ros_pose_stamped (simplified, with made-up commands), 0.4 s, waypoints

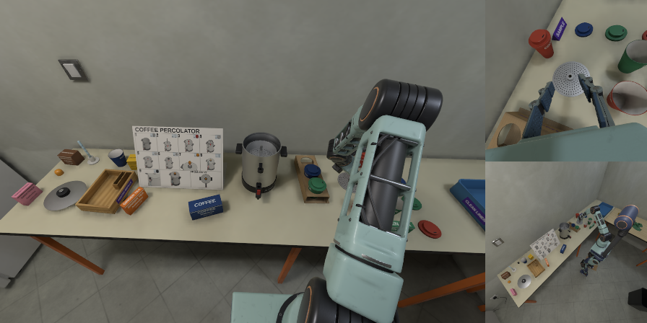R 622 -337 113, 35 -58 -74, -85 -52 0, 60. Base. Camera 1 138 772, 71 3 -71, 4 -100 0
pose: {position: {x: 0.6220, y: -0.3372, z: 0.1133}, orientation: {x: 0.814, y: -0.456, z: 0.313, w: 0.178}}
gripper: {position: 0.0601}
base: {forward: 0.0000, left: 0.0000, turn_left: 0.000}

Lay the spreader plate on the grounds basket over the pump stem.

pose: {position: {x: 0.6254, y: -0.3722, z: 0.0622}, orientation: {x: 0.797, y: -0.478, z: 0.316, w: 0.190}}
base: {forward: 0.0000, left: 0.0001, turn_left: 0.000}
